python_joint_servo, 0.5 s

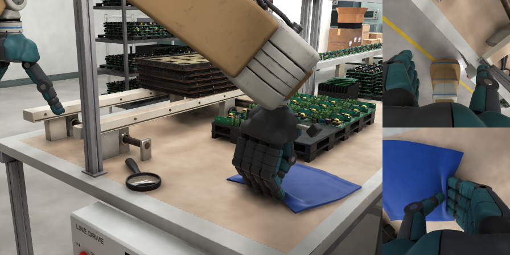R joints 11 53 67 -128 86 42, 425 -625 27, 0 1 -100, -55 83 1, 7, tips 0 -18 179, 43 15 183, 14 15 183, -14 15 183, -43 15 183. L joints 59 -12 53 1 -107 115, 616 -25 164, 0 0 -100, 0 -100 0, 156, tips 0 97 180, 43 -93 183, 14 -93 183, -14 -93 183, -43 -93 183. Torso joints 569. Camera -395 -387 395, 96 -7 -28, -7 -100 0
right.servo_j([0.197, 0.918, 1.175, -2.226, 1.505, 0.730])
right.gripper.move(0.007)
right.move_thumb(0.000, -0.018, 0.179)
right.move_index(0.043, 0.015, 0.183)
right.move_middle(0.014, 0.015, 0.183)
right.move_ring(-0.014, 0.015, 0.183)
right.move_little(-0.043, 0.015, 0.183)
left.servo_j([1.023, -0.211, 0.917, 0.012, -1.860, 2.008])
left.gripper.move(0.156)
left.move_thumb(0.000, 0.097, 0.180)
left.move_index(0.043, -0.093, 0.183)
left.move_middle(0.014, -0.093, 0.183)
left.move_ring(-0.014, -0.093, 0.183)
left.move_little(-0.043, -0.093, 0.183)
torso.move(0.569)

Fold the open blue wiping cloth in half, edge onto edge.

right.servo_j([0.209, 0.914, 1.149, -2.227, 1.503, 0.714])
right.gripper.move(0.000)
right.move_thumb(0.000, -0.014, 0.180)
right.move_index(0.043, 0.006, 0.184)
right.move_middle(0.014, 0.006, 0.184)
right.move_ring(-0.014, 0.006, 0.184)
right.move_little(-0.043, 0.006, 0.184)
left.servo_j([1.024, -0.211, 0.915, 0.013, -1.859, 2.008])
